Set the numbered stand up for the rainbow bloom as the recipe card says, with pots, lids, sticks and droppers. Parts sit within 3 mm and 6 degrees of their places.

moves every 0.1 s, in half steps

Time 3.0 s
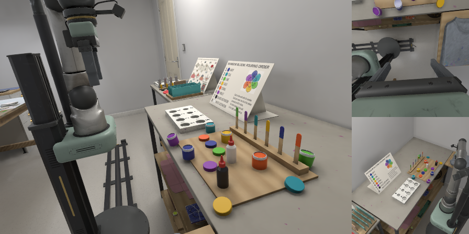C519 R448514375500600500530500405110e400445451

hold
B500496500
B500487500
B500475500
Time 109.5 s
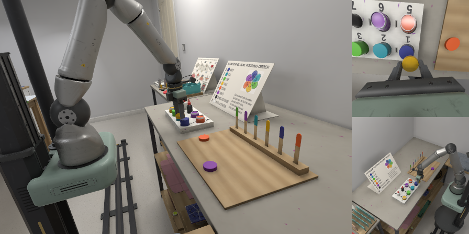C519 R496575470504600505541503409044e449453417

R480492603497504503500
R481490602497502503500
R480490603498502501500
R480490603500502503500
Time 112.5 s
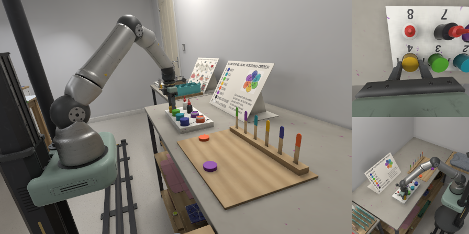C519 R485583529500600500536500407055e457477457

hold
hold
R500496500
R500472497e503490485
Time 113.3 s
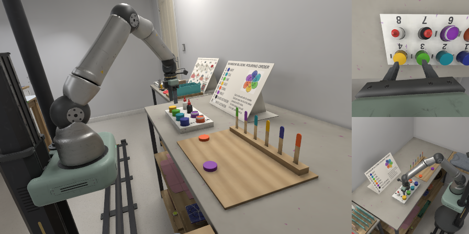C519 R489571518500600500536500407062e456470448

R535492408
R536504407
R536508407
R536508407
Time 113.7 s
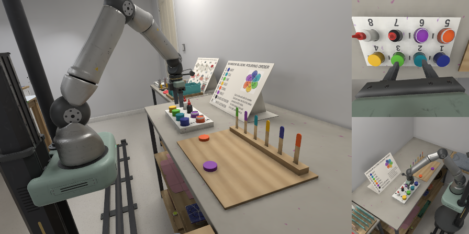C519 R497571497500600500536500407062e456463435

R536508407
R536510407
R536510407
R536510407
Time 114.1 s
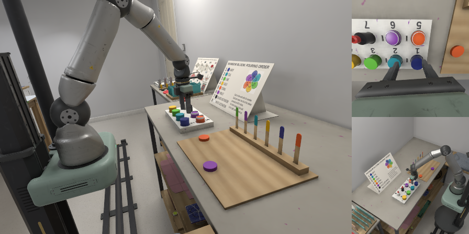C519 R504574477500600500536500407062e456459425

R536510407
R536508407
R536508407
R536510407e511498454
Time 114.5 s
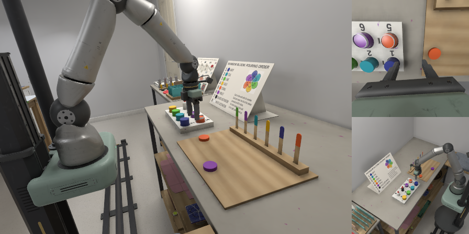C519 R512576456500600500536500407062e457457416

R538514408
R533518418
R524524433
R517528455
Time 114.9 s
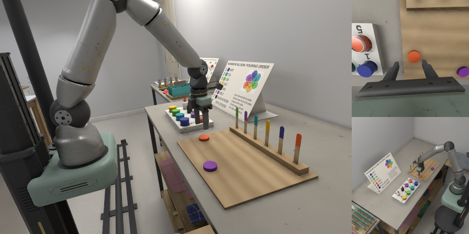C519 R518580439500600500536500407062e461458408

R509526477
R505516493
hold
hold
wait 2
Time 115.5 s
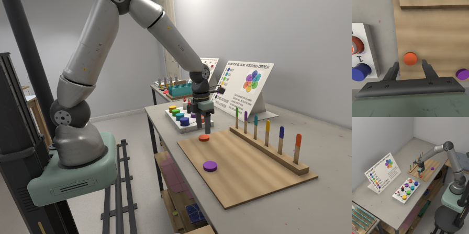C519 R519583437500600500536500407062e463460407

R500520500
R498540501
R500542500
R500530500
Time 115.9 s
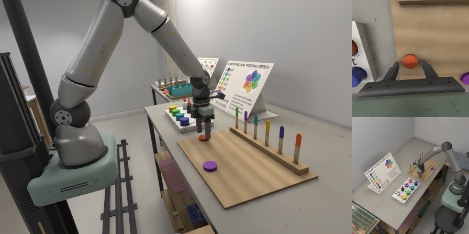C519 R519589437500600500536500407062e467463409

R498518501
R498510501
hold
hold
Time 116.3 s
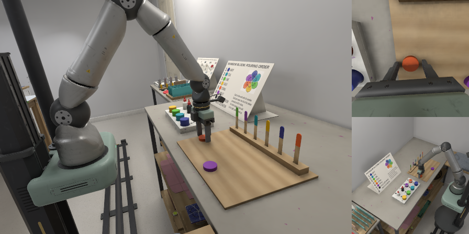C519 R519592437500600500536500407062e468464409

R500500500500500500468
hold
hold
hold
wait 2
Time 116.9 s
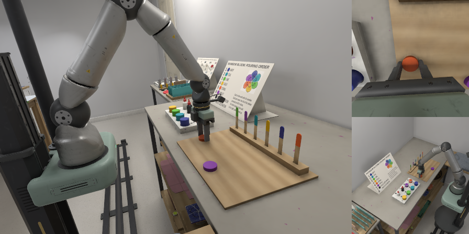C519 R519592437500600500536500407044e468464409

R501476517
R501452538
R500448568
R501458591
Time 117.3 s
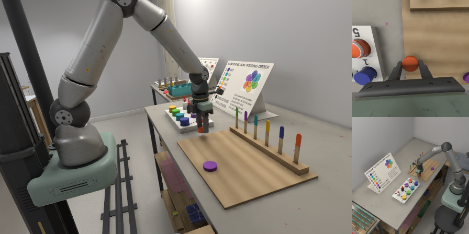C519 R519584446500600500536500407044e465462412

R503462602
R501466604
R500476597
R500488587
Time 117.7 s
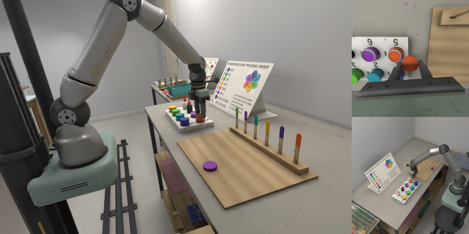C519 R520577468500600499536500407044e465464422

R502504561
R500518534
R500514513
R500506503
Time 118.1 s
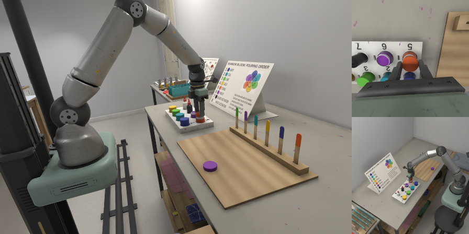C519 R520579477500600500536500407044e467467427

hold
hold
hold
R500510500
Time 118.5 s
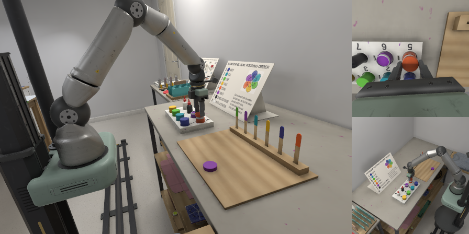C519 R520579477500600500536500407044e467467427

R501520502
R500522503
R500522500
R500514500
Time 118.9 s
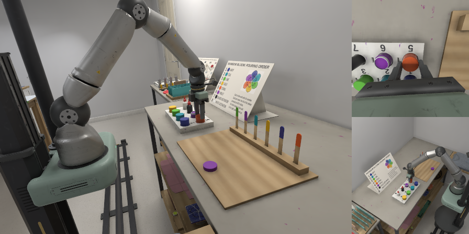C519 R520583477500600500536500407044e468468428

hold
R499510498
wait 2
R499506498
R499502498500500500514
R499500498
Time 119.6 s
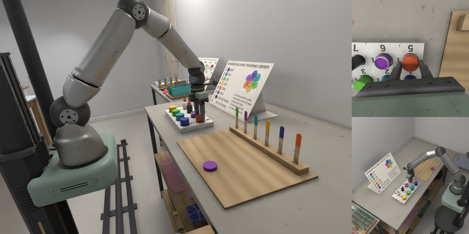C519 R520583477500600500536500407058e468468428

hold
hold
R499496498
R500472494
R500446484500500500504
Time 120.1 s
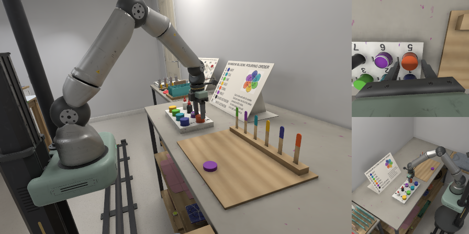C519 R520580477500600500536500407058e467467427

R498442454
R498456423
R501478405e478470443
R500498401
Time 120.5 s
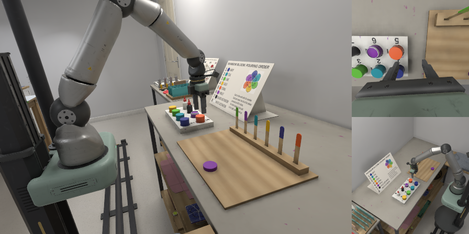C519 R519571462501600500536500407062e461460417

R499510396
R497512398
R499514396
R499514396
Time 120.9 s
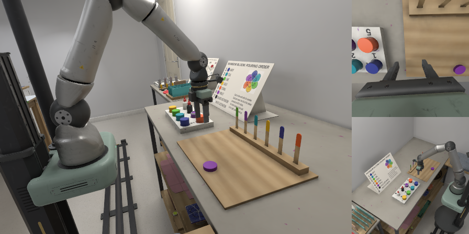C519 R519573439500600500536500407062e457456407

R497514398
R497514398
R499514396
R499514396
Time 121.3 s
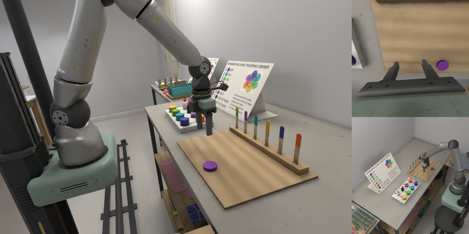C519 R518576416500600500536500407062e455455399

R499514396
R499514399
R498514408
R498516420
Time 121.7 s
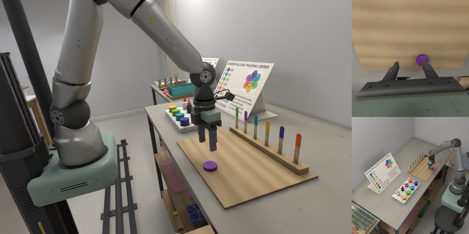C519 R517579395500600500536500407062e455455391

R499518443
R500518466
R500512484
hold
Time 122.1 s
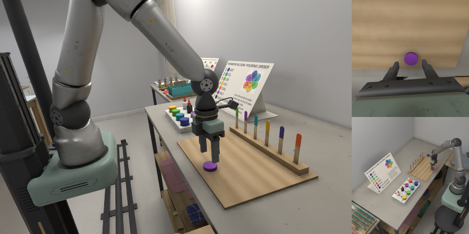C519 R517583386500600500536500407062e457457387

hold
hold
hold
R500520500
R500538497
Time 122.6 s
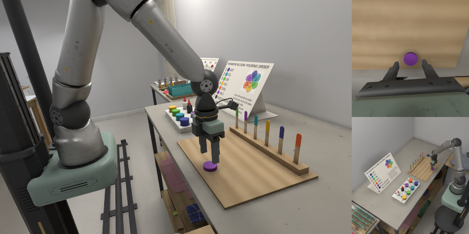C519 R517584386500600500536500407062e458458387

R500540497
R500530500
R500520500
R500510500
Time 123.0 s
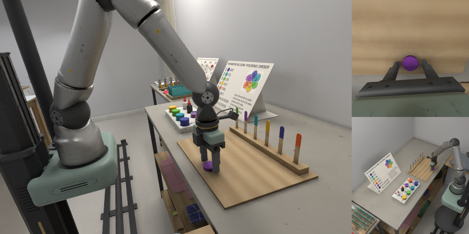C519 R517592385500600500536500407062e462461386

hold
hold
R500500500500500500468
hold
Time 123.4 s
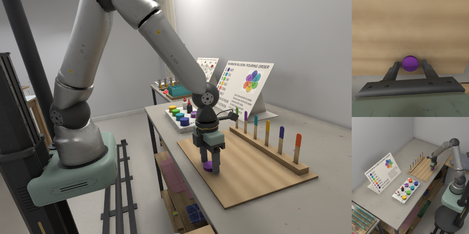C519 R517592385500600500536500407048e462461386

hold
hold
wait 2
R499472511
R499448530
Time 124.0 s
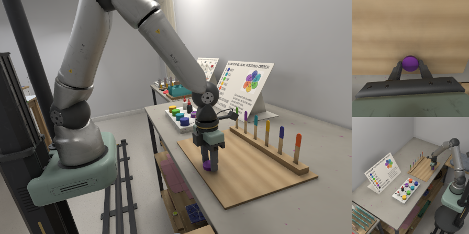C519 R517590386500600500536500407044e461460386

R496448561
R498466591
R498480606
R496486608e498498535
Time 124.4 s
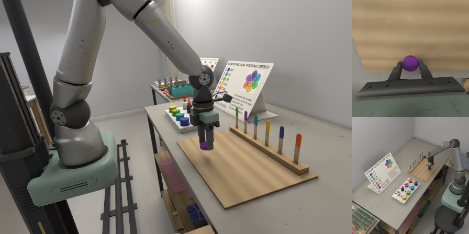C519 R517581404500600500536499407044e456456395

R496490608
R495492609
R496492610
R496492608
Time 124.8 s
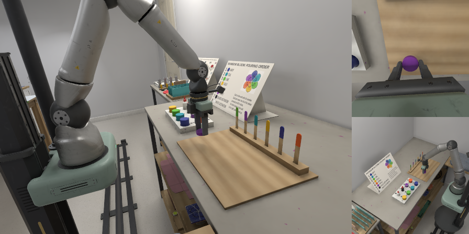C519 R516579428500600499536499407044e457456404

R496490608
R495490609
R496490610
R498492609
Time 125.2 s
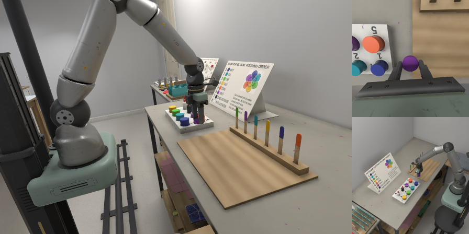C519 R516577452500600500536499407044e459458414

R496492608
R496492608
R496492610
R496494608
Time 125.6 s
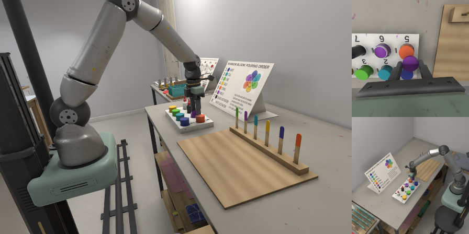C519 R515575476500600500536500407044e463463426

R496500598
R497508586
R498518559
R499524530
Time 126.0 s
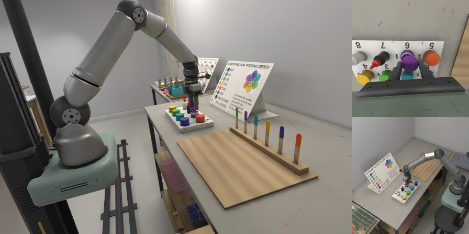C519 R515577495500600499536499407044e466470436

R501516510
hold
R500500500
hold
hold
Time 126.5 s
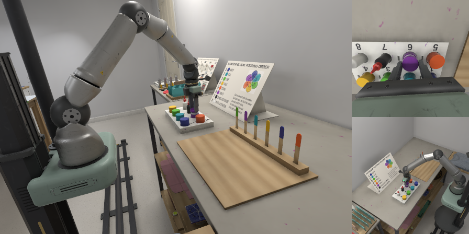C519 R515579496500600500536500407044e466471437

R500506503
R500512503
R500516503
R500516500
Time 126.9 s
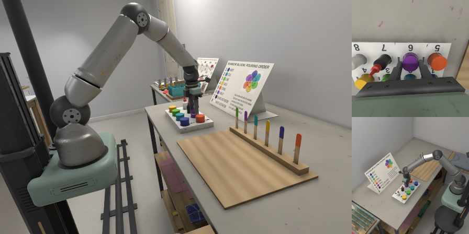C519 R515582496500600500536500407044e467472438

R500518500
R500516500
R500516500
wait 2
R498508501
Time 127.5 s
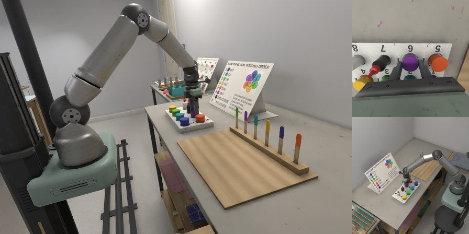C519 R515582496501600500536500407044e468473439

R498502501501500502514
hold
R500502500500500500500
R500500500
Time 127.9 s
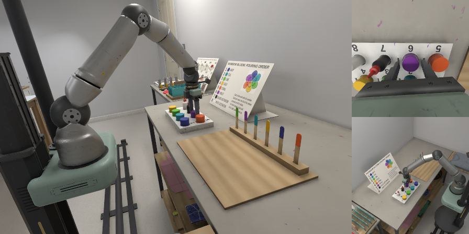C519 R515583496500600500536500407058e468473439

R500494500
R502468496500498500500
R507442486500496500464
R522432464500486500500
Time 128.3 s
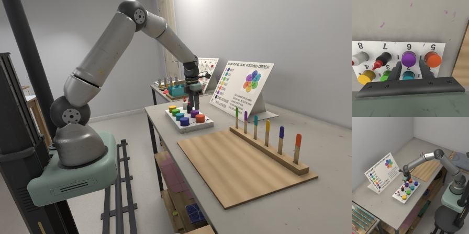C519 R516574494500600500539500408032e466470436

R535438439500476500500e499474443
R545454420500468500500
R549470412500464500500
R550482411498464501500
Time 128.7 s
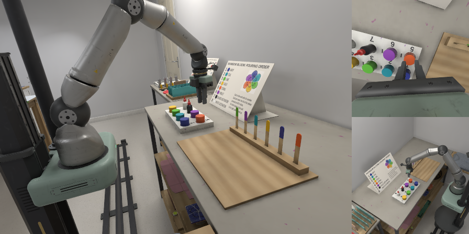C519 R526565476500600500560500420022e466465423

R550486411500464500500
R552488409500464500500
R550488408500462500500
R552488409500462500500
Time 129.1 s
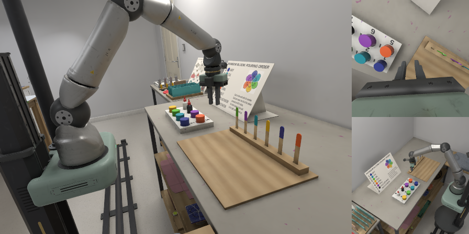C519 R537562456500600501580500440022e468464412

R552486409500464500500
R550486411498464501500
R550488411497464500500
R552488409499464498500
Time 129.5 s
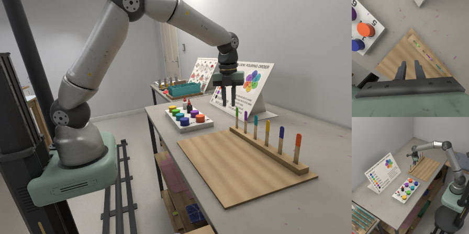C519 R548559436500600500593500464022e471466402

R552486409500464500500
R550486408500462500500
R550488411500462500500
R550488411500464500500e524528451
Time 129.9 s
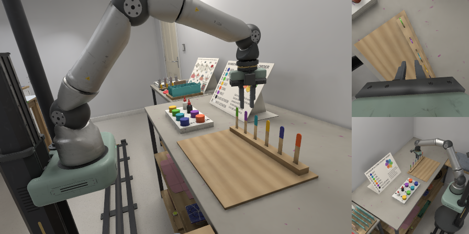C519 R558556416500600500600500492022e475470392

R552488409500464500500
R550490408499464498500
R549494412499464498500
R545510423500468500500
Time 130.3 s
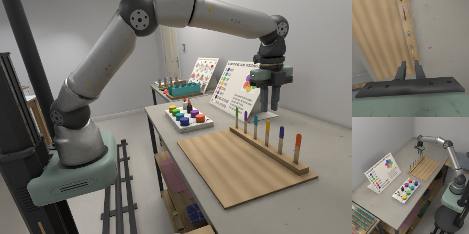C519 R569554396500600500598500519022e481478383

R537528435500474500500
R523536462500484500500
R510532484
R503520495499498498500
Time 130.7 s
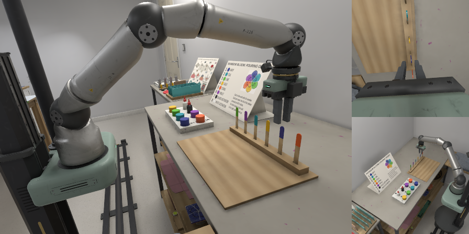C519 R573561389499600500596500529022e485485378

hold
hold
hold
hold
R498518501
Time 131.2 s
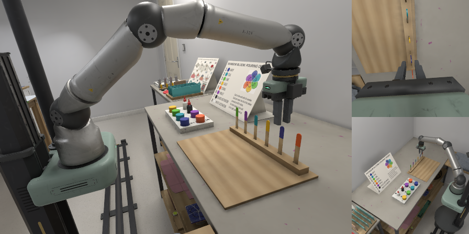C519 R573562389500600500596500530022e485485378

R500538500
R502548499
R500548500
R500536500
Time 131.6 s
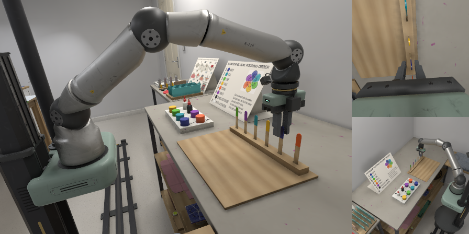C519 R573572389500600500596500529022e487488378

R500526500
R500518500
R500512500
R500506500
